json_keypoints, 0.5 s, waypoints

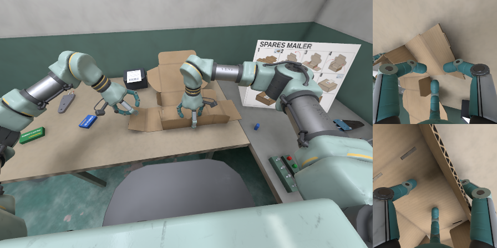R 492 -75 17, -3 0 -100, -53 85 2, 81, tips 0 -49 146, 40 23 147, -42 25 146. L 518 176 67, 2 -44 -90, -4 90 -44, 36, tips 0 27 134, 22 -13 132, -22 -13 132. Base. Head -6 52. Camera 97 -7 482, 61 -7 -79, -11 -99 0
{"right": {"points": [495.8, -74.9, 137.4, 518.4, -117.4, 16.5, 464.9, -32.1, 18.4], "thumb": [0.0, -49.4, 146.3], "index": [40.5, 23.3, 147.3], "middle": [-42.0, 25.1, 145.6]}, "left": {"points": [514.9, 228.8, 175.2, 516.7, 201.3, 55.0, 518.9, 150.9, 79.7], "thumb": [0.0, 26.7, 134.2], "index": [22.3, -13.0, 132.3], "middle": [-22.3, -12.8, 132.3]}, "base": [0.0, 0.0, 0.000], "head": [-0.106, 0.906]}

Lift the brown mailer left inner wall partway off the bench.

{"right": {"points": [498.2, -76.1, 123.3, 513.0, -113.1, 2.2, 466.8, -40.3, 5.0], "thumb": [0.0, -46.8, 146.4], "index": [38.2, 22.3, 147.2], "middle": [-41.1, 23.8, 146.3]}, "left": {"points": [515.1, 242.6, 163.3, 516.3, 222.1, 41.7, 518.8, 169.4, 64.1], "thumb": [0.0, 26.6, 133.1], "index": [22.7, -13.3, 132.4], "middle": [-22.8, -13.1, 132.5]}, "base": [0.0, -0.1, -0.001]}
